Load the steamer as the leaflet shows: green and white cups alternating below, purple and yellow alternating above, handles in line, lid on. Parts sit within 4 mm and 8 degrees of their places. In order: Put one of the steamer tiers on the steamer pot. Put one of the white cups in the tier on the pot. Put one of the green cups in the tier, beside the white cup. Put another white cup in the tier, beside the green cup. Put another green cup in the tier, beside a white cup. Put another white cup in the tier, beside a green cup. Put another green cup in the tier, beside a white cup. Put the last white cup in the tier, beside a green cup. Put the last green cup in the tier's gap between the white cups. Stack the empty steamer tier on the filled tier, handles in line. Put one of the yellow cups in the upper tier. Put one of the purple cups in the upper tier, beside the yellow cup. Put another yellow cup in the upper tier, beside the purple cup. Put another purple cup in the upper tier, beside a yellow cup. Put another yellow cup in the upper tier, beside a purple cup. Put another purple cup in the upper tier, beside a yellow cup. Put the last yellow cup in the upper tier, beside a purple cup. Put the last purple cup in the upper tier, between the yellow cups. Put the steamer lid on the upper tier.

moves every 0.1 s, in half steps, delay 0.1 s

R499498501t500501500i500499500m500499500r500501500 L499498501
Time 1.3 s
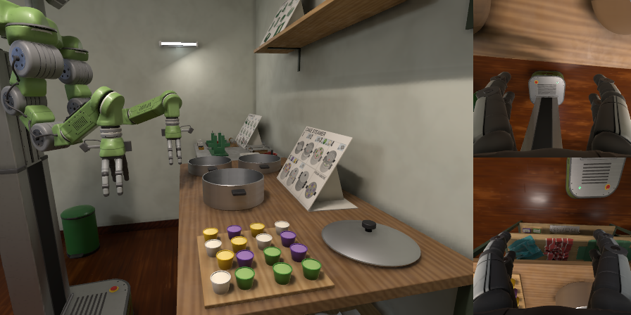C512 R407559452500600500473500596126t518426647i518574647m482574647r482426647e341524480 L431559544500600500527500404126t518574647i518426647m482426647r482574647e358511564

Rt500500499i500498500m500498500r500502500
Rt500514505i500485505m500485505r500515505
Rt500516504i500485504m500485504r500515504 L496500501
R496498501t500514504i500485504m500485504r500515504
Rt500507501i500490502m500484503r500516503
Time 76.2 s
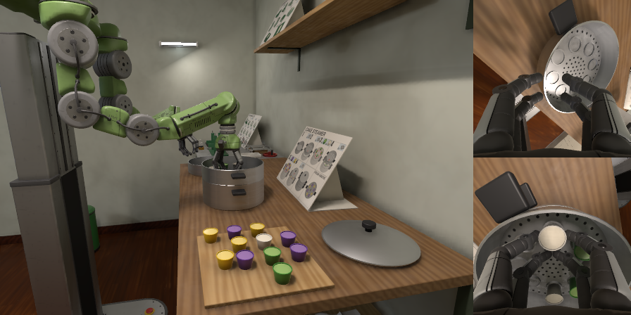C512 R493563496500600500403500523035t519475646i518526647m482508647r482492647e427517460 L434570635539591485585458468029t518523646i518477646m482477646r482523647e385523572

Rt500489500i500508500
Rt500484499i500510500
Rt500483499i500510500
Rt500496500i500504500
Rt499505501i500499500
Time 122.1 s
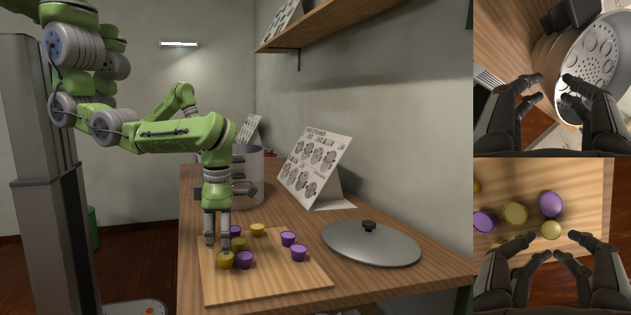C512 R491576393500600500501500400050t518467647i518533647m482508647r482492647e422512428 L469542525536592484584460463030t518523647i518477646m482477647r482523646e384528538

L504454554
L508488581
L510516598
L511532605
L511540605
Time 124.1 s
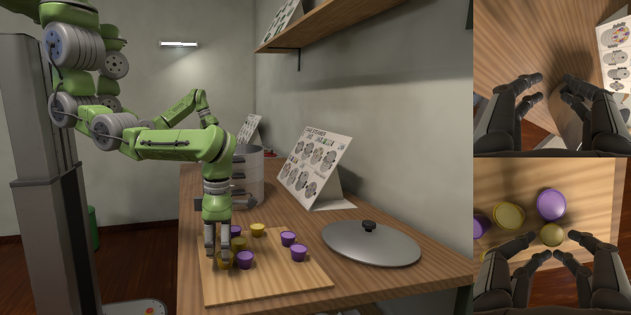C512 R491585394500600500500500400050t518467647i518533647m482508647r482492647e422515428 L476550578536592484584460463030t518523647i518477646m482477647r482523646e395526552

hold
hold
hold
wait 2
R499498501 L499500499
R498498504
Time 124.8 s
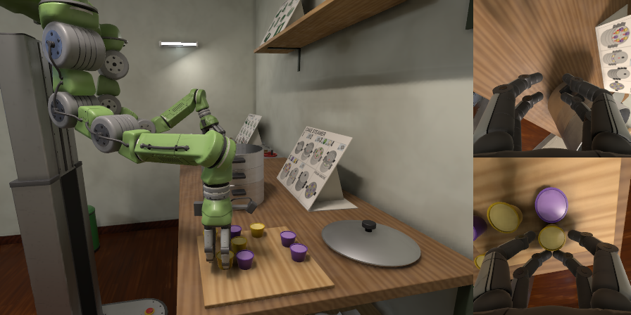C512 R491586394500600500500500400050t518467647i518533647m482508647r482492647e422516428 L476550578536592484584460463030t518523647i518477646m482477647r482523646e395526552

hold
hold
hold
Rt500509500i500491500
hold
Ri500493500
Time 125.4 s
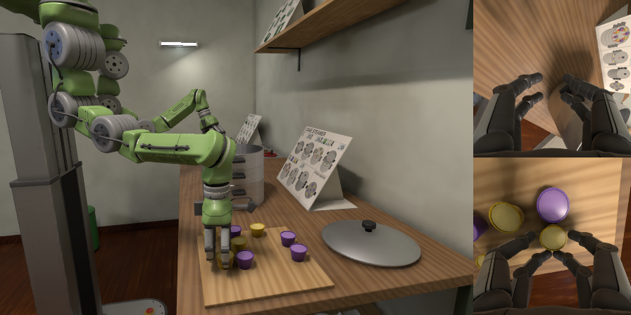C512 R491586395500600500500500400041t518472647i518529647m482508647r482492647e421516428 L476550577536592484584460463030t518523647i518477646m482477647r482523646e395527552

Ri500496500
Rt500504499i500494499
Rt500505498i500492498
Rt500507498i500490498
Rt500507498i500489497
Rt500508498i500488497
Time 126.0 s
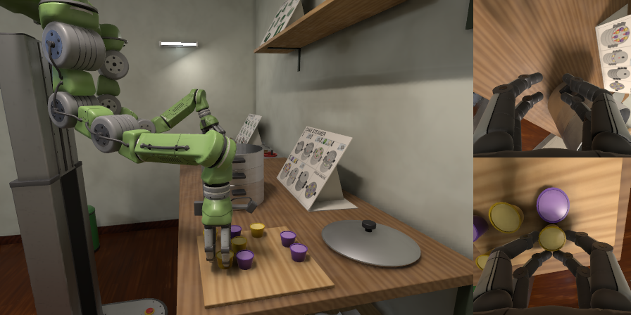C512 R491586395500600500500500400035t518475647i518526647m482508647r482492647e421516428 L476550577536592484584460463030t518523647i518477646m482477647r482523646e395527552

hold
hold
R499470501
R503436503500498500500
R510404510500494500500
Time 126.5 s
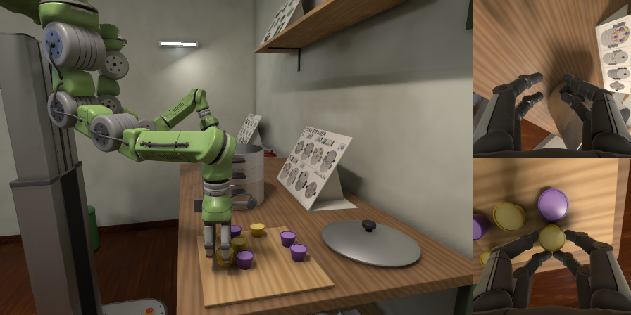C512 R491580395501600500500500400035t518475647i518526647m482508647r482492647e421514428 L476550577536592484584460463030t518523647i518477646m482477647r482523646e395527552

R518386522500490500500
R533382538500484500500
R548392554500478503500
R566412570500474503500
R578434583501472501500
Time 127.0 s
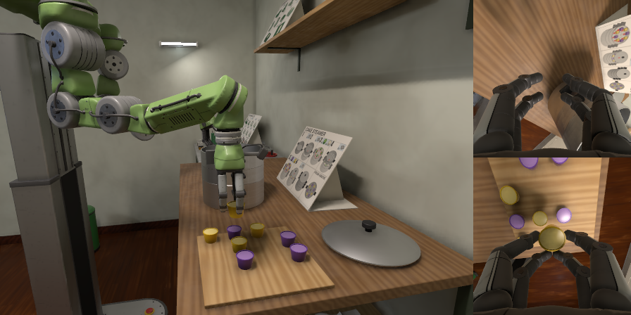C512 R502553406500600499516499401035t518475647i518526647m482508647r482492647e429501430 L476550577536592484584460463030t518523647i518477646m482477647r482523646e395527552

R582454593501472501500
R581466600501472499500
R574470607501474499500
R562470612501474499500
R549470619500472497500
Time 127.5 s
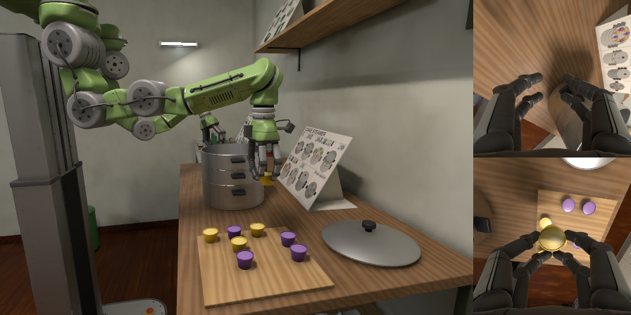C512 R523544432499600500539500408035t518475647i518526647m482508647r482492647e447492438 L476550577536592484584460463030t518523647i518477646m482477647r482523646e394527551

R536472625500472497500
R525474628501472499500
R514472631501472499500
R499472630501472499500
R490472628501474499500
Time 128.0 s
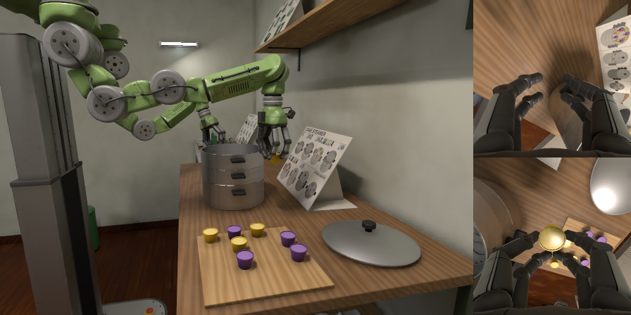C512 R529537465499600499561500421035t518475647i518526647m482508647r482492647e454485452 L476550578536592484584460463030t518523647i518477646m482477647r482523646e394527551

R477472627501474499500e500492558 Le501498501
R464472625501474499500
R452472620501472499500
R442472616503472500500
R431474610501474501500
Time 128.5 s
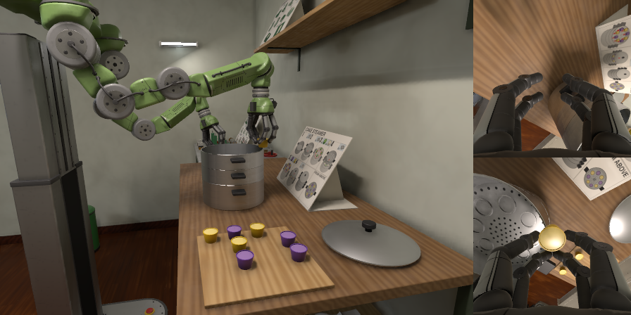C512 R520530498500600499579499438035t518475647i518526647m482508647r482492647e450482467 L476550578536592484584460463030t518523647i518477646m482477647r482523646e394526551

R424476605501476501500
R421484600500480500500
R424498594500486500500
R440516573
R458528548501498501500
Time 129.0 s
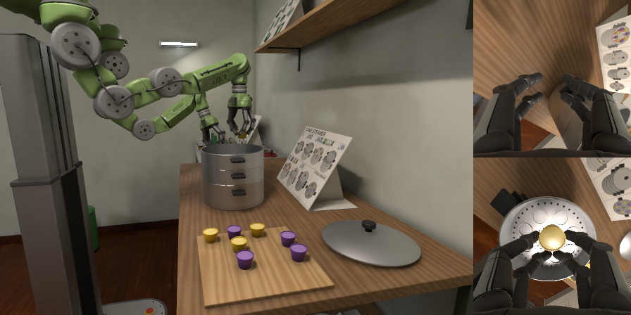C512 R502528524501600499587499451035t518475647i518526647m482508647r482492647e441482478 L476550578536592483584460463030t518523647i518477646m482477647r482523646e394526551

R480528522
R493520504
R497510497503500500500
hold
hold
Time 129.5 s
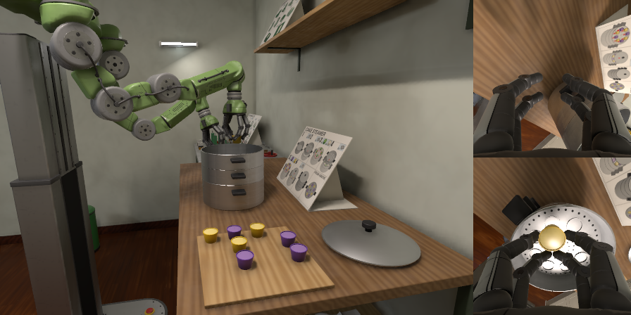C512 R499533527500600500587500451035t518475647i518526647m482508647r482492647e440485480 L476550578536592483584460463030t518523647i518477646m482477647r482523646e394526551

hold
hold
hold
R500500494
hold
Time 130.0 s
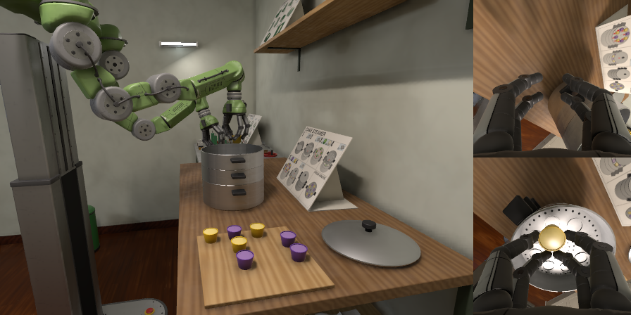C512 R499533527500600500587500451035t518475647i518526647m482508647r482492647e440486479 L476550578536592483584460463030t518523647i518477646m482477647r482523646e394526551

hold
hold
R499518496
R499538496
R499552496
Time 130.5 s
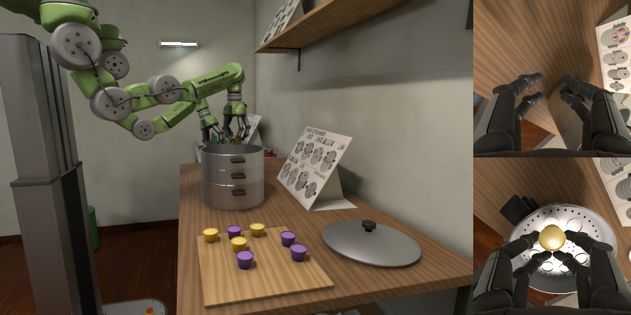C512 R500537527500600500587500451035t518475647i518526647m482508647r482492647e440488479 L476550578536592483584460463030t518523647i518477646m482477647r482523646e394526551

R499552496
R499548496
R497536497
R497524497
R497512497
